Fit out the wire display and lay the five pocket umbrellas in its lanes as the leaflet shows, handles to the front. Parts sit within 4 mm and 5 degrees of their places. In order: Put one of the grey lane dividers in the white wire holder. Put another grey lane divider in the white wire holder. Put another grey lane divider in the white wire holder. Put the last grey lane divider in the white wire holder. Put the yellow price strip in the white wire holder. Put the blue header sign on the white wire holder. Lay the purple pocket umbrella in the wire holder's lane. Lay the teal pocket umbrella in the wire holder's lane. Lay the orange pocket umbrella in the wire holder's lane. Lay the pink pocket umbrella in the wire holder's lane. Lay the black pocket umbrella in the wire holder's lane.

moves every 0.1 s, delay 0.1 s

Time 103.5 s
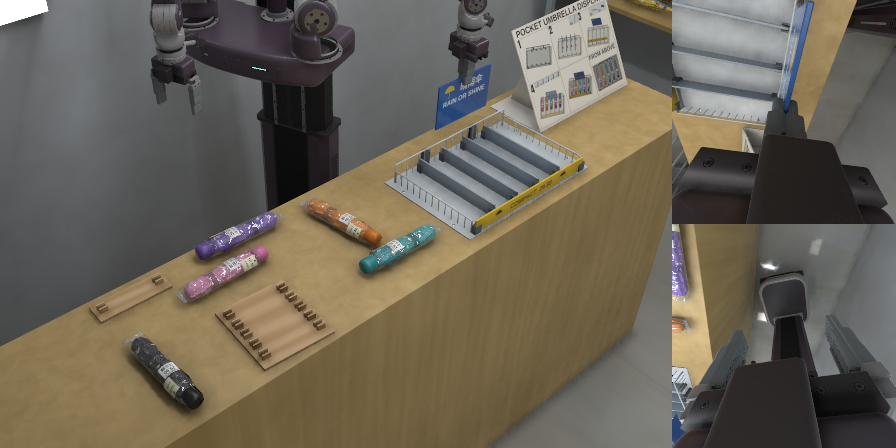C539 R401773695500600501412500547094e401660737 L582780736500600500436500577004e536672734

L484512496498500502500
L490518497498500503500
L495520498498501503500
L498518499498500502500
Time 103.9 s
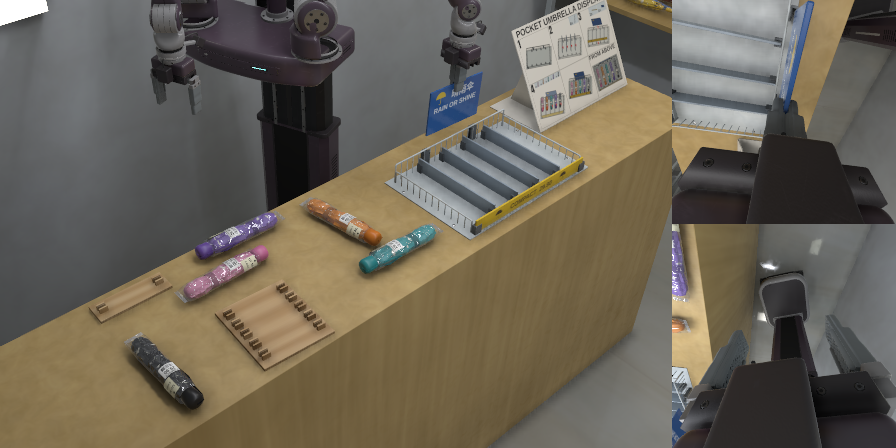C539 R401772695500600501412500547094e401660737 L576786734496600497436499577004e536673734

L499510500498500501500
hold
hold
hold
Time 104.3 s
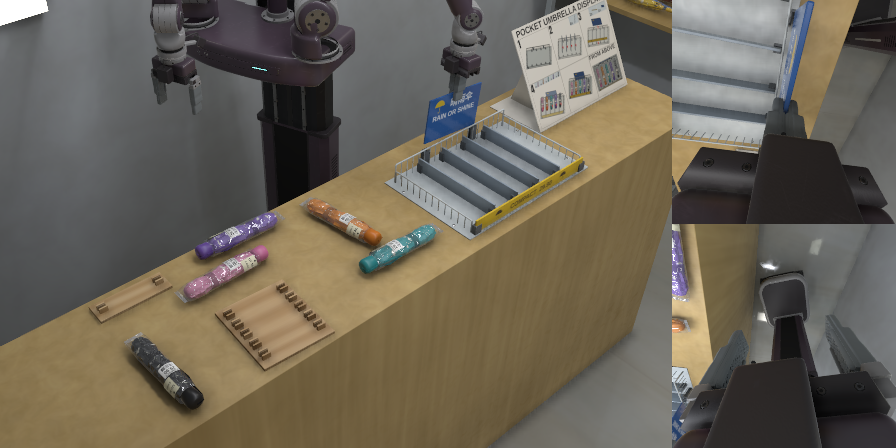C539 R401772695500600501412499547094e401660737 L576791734494600495437500577004e540677734

L498499500
L498501500
L498503500
L499503500
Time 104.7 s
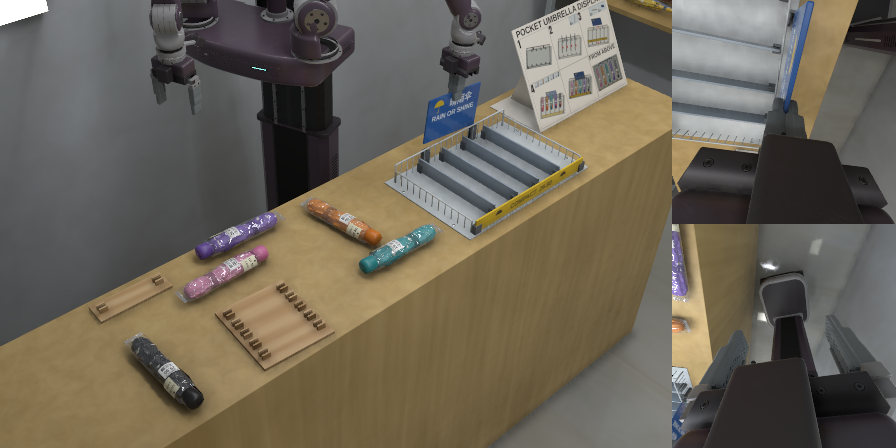C539 R401772695500600501412499547094e401660737 L576791734494600495437500577004e540677734

L499503500
L498502500
L497501501
L498501501
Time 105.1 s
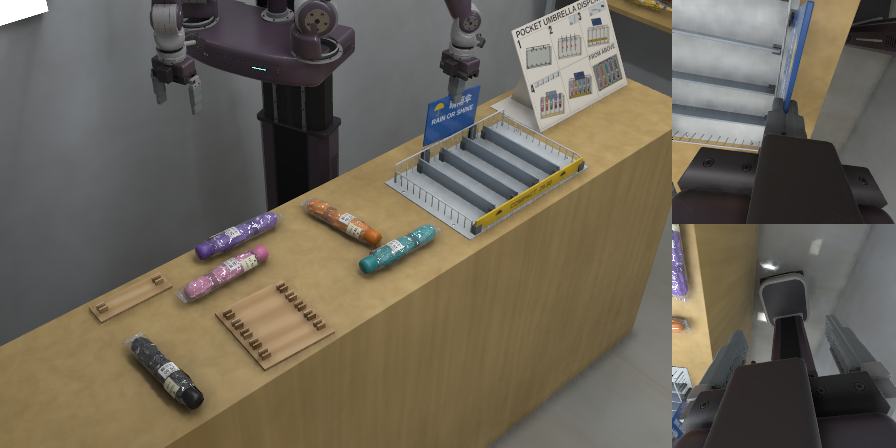C539 R401772695500600501412499547094e401660737 L576793734494600495437500577004e541678734

L499502500
L500502501502499499500
L500502502502500498500
L498502501502500498500
